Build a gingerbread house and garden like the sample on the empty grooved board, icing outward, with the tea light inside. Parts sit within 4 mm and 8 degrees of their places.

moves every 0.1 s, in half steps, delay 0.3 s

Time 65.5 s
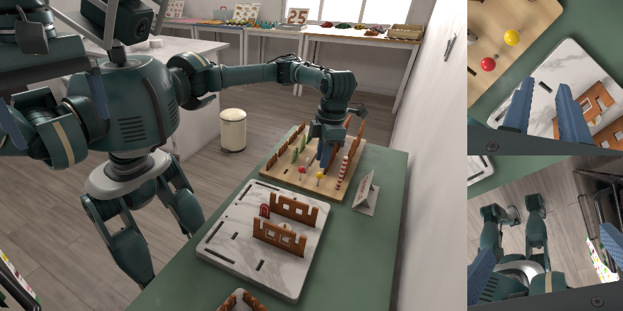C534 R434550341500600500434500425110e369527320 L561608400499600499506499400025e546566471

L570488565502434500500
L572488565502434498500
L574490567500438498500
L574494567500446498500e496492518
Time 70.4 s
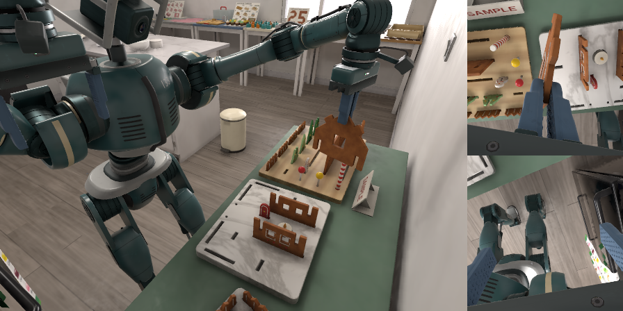C534 R434550341500600500434500425110e369527320 L562572388499600499419499442007e541542456

L453506443500572500500
L455514444500572500500
L455532444500570500500
L455556444498568500500e494522461
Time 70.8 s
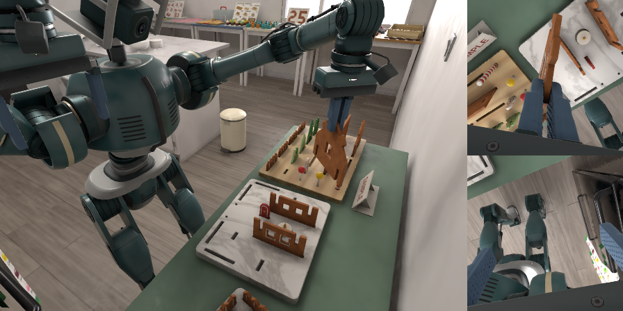C534 R434550341500600500434500425110e369527320 L552571376499600499400499491007e538541446

L462576452500554500500e497526472
L475582470500534500500e505534484
L487574485500516500500
L496560496498506500500
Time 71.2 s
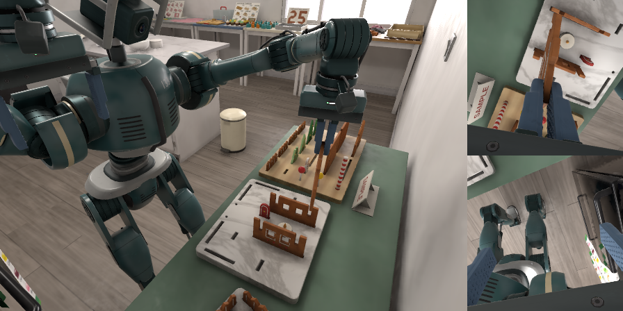C534 R434550341500600500434500425110e369527320 L543579364499600499408499539007e536544437

L500540500
L500518500
hold
hold
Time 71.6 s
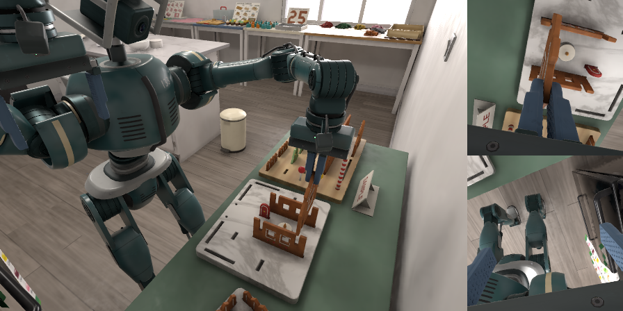C534 R434550341500600500434500425110e369527320 L541594361499600499413500549007e537551435

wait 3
L498500500
L498502500502500500500
L498506500
L500510500
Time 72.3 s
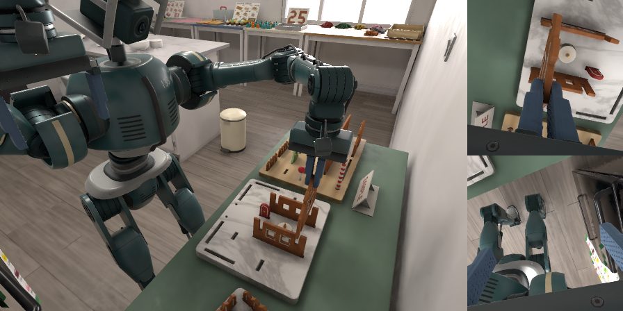C534 R434550341500600500434500425110e369527320 L541595361499600499413500549007e538553435

L500510502
L500512502
L500512500
L500512500
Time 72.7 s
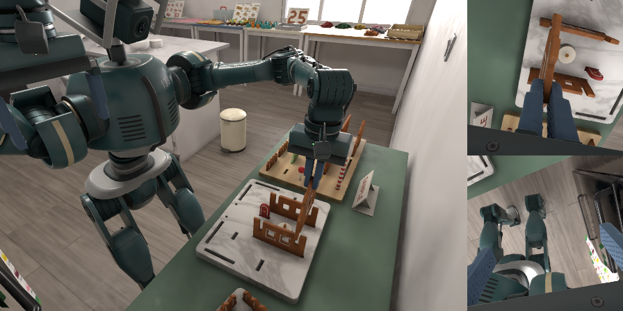C534 R434550341500600500434500425110e369527320 L541597361499600500413499549007e538553435

L500510500
L500510500
L500512500
L500512500
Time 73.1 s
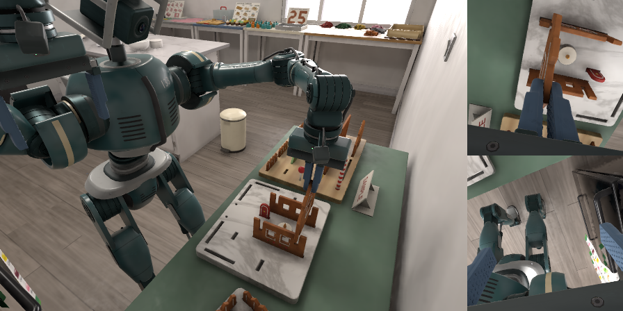C534 R434550341500600500434500425110e369527320 L541599361499600500413499549007e538554435

L500512500
L500512500
L498512500
L500510500
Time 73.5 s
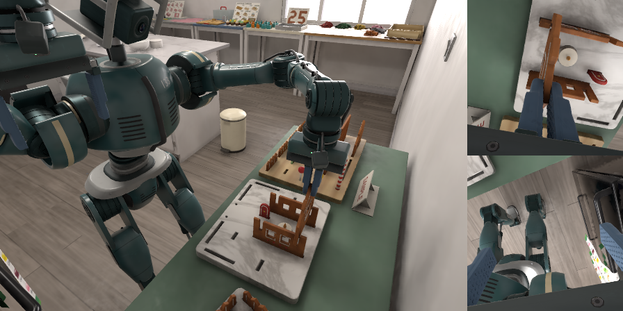C534 R434550341500600500434500425110e369527320 L541601361499600500413499549007e539556435

L500510500
L500512500
L500512500
L500512500
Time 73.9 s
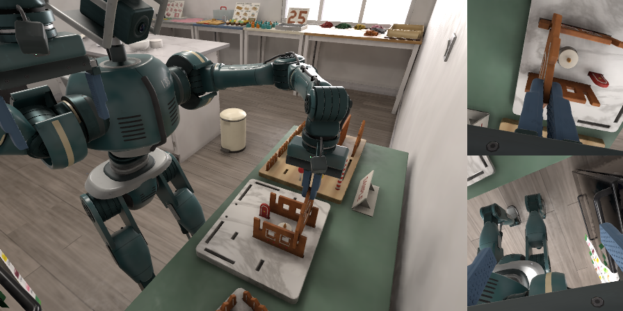C534 R434550341500600500434500425110e369527320 L541604361499600500413499549007e539557435

L500512500
L500512500
L500512500
L500510500
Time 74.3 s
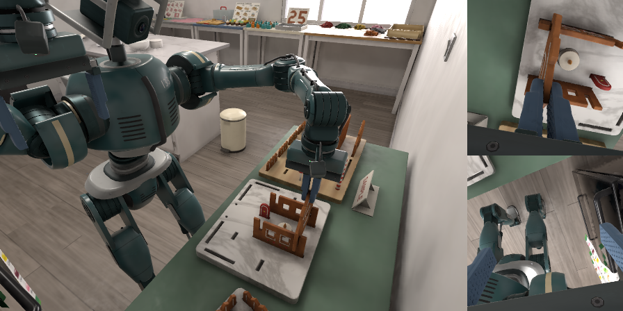C534 R434550341500600500434500425110e369527320 L541607361499600500413499549007e539559435

L498510500e500498502
L498512500
L500512500
L500512500500500502500
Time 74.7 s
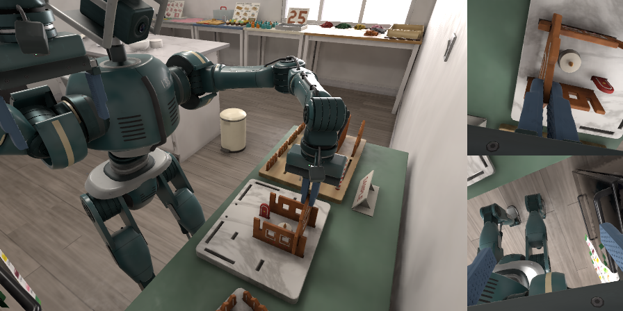C534 R434550341500600500434500425110e369527320 L541609361499600500413499549007e539559435

L500510500
L498510500
L498510500
hold
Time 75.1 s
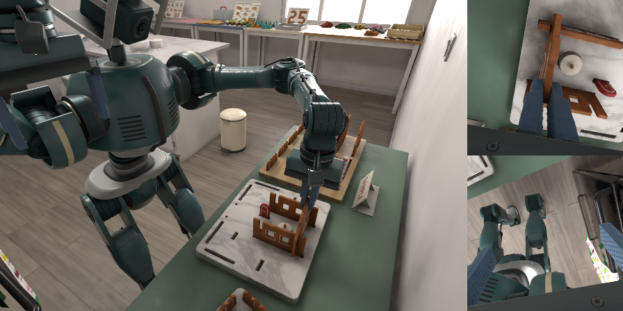C534 R434550341500600500434500425110e369527320 L541611361499600500413499549007e540560435

hold
hold
L500500502500500500510
hold
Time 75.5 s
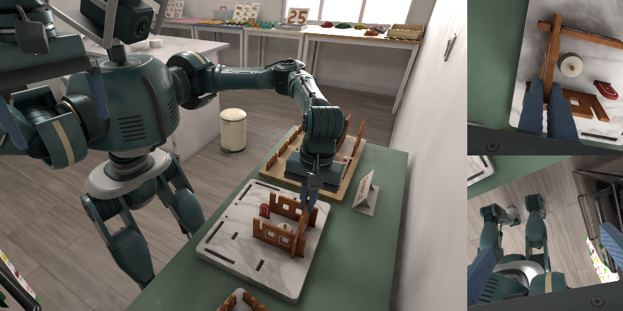C534 R434550341500600500434500425110e369527320 L541613361499600500413499549007e540561435

L500500500
hold
hold
hold
L500484500500500500508
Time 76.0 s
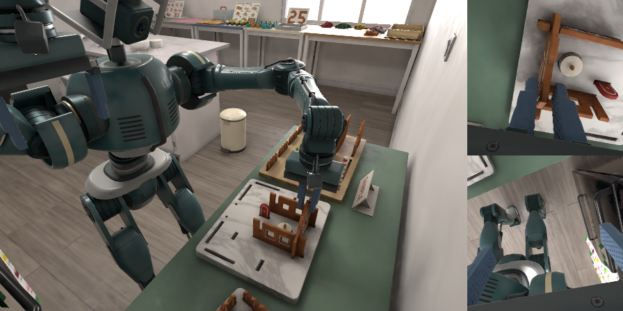C534 R434550341500600500434500425110e369527320 L540613361499600500413499549017e540561436

L502464502
L507442509
L518436520
L538446546e510470539
L556464569
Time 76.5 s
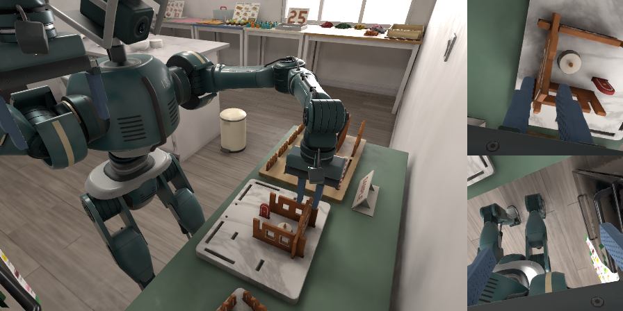C534 R434550341500600500434500425110e369527320 L541608361499600500413499549025e540560435

L566482586502500498500
L568492591504500496500
L568496591506502497500
L568498591508502497500e510502565
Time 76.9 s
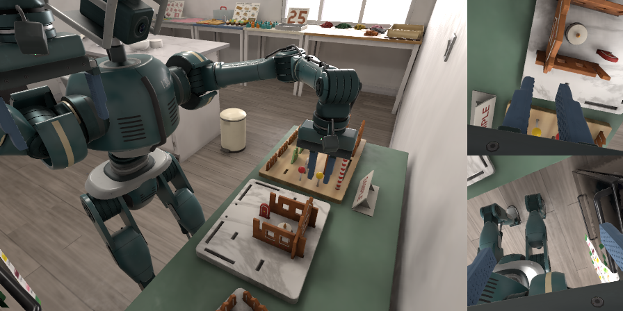C534 R434550341500600500434500425110e369527320 L549598372499600499413500549025e542554444

L570502591509502495500e506500563
L570504591509502495500e502500562
L568504591507502495500e500502560
L568502591509500495500
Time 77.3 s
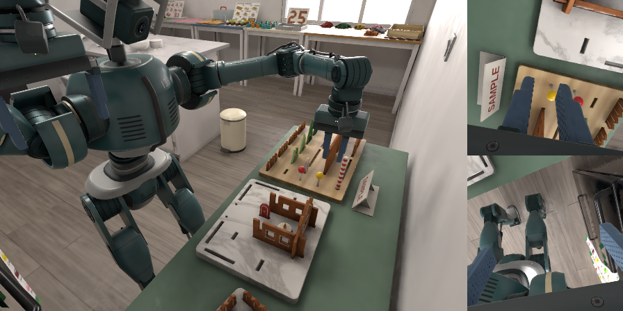C534 R434550341500600500434500425110e369527320 L563598391502600504413500550025e545555459

L568502591509500495500
L570504593509502495500
L568504593507502495500
L568504591507502495500
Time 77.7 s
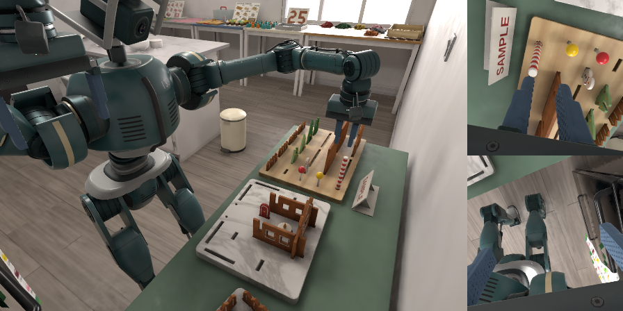C534 R434550341500600500434500425110e369527320 L577598410505599509414500551025e545556471

L568502589509502495500e493500533
L568504591509500495500e493498530
L568504591507500495500e496498524
L568506591506502497500
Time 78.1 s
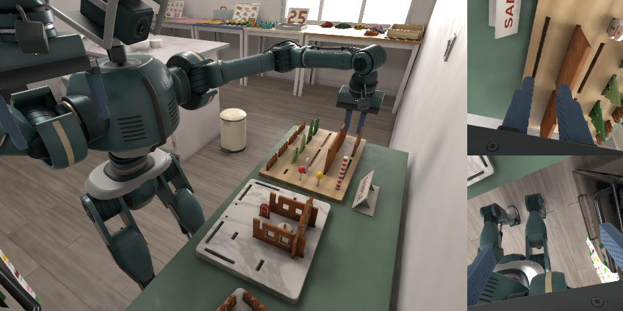C534 R434550341500600500434500425110e369527320 L591599429509599513415501552025e544558481

L568508589506502497500
L566512586506500497500
L557520580504500496500
L548526565
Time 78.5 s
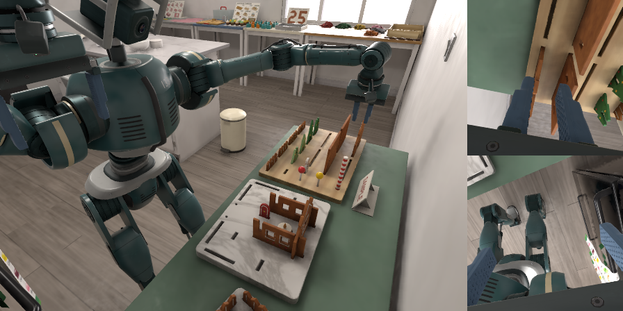C534 R434550341500600500434500425110e369527320 L605600448511598518415500553025e543558486

L532532543
L516534520
L505522507
hold
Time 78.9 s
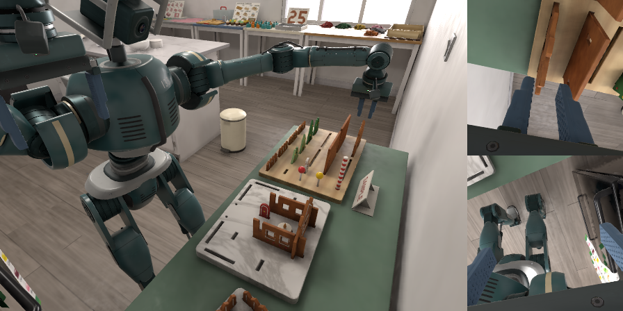C534 R434550341500600500434500425110e369527320 L616605464513597520415501553025e543560487

hold
hold
L504528504
L507552509500502500500
L507548511
